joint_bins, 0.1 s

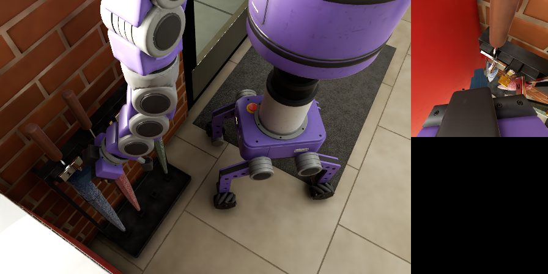R joints -23 32 -10 20 41 -14 -6, 598 310 682, 71 9 -70, 12 -99 -1, 0. Torso joints 170. Base. Camera 335 637 1370, -4 -51 -86, -100 10 -1

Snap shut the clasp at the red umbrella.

125 127 126 130 134 127 134 0 128 128 128 128
